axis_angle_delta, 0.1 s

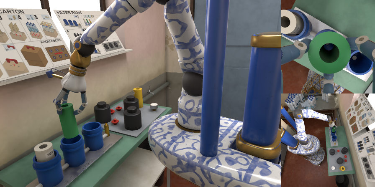R 423 331 244, 29 26 -92, 25 -95 -19, 52, tips 0 -34 146, 33 18 147, -26 16 145. Base. Camera -276 679 541, 64 -70 -32, -75 -66 -5

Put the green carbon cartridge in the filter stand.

position: -0.1 -0.1 0.1; rotation: 0.92 -0.12 0.37 0.1; gripper: 3.7; thumb: 0.1 2.1 -0.8; index: -2.7 -2.0 -1.3; middle: 1.7 -1.0 -0.7
base: 0.0 0.0 0.0
